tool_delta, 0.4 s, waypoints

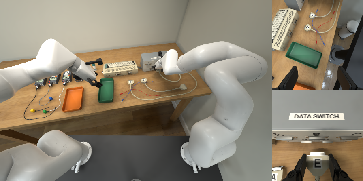R 192 635 706, -10 85 52, 98 0 19, 53. L -227 480 432, 40 90 19, 46 -2 -89, 89. Camera 718, 0 80 59, 100 0 0

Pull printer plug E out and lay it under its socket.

R475500540500501500487 L500500500
